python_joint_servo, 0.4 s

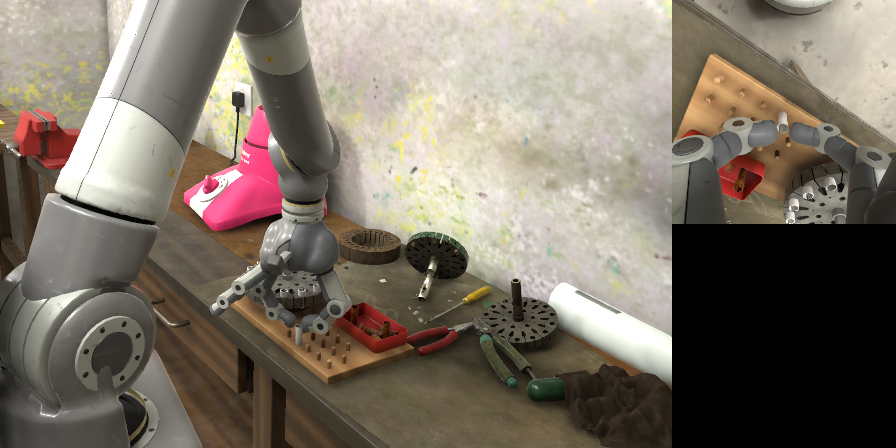R joints -24 23 19 118 -23 47 -95, 414 300 45, 0 0 -100, -67 74 0, 11, tips 0 -19 158, 30 124 157, 0 16 160, -30 125 157. Torso joints 632. Camera -4 -672 611, 41 84 -35, 91 -42 5
arm.servo_j([-0.420, 0.405, 0.323, 2.062, -0.402, 0.817, -1.652])
arm.gripper.move(0.011)
arm.move_thumb(0.000, -0.019, 0.158)
arm.move_index(0.030, 0.124, 0.157)
arm.move_middle(0.000, 0.016, 0.160)
arm.move_ring(-0.030, 0.125, 0.157)
torso.move(0.632)

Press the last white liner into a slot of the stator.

arm.servo_j([-0.420, 0.403, 0.324, 2.061, -0.401, 0.821, -1.653])
arm.gripper.move(0.000)
arm.move_thumb(0.000, -0.014, 0.158)
arm.move_middle(0.000, 0.009, 0.160)
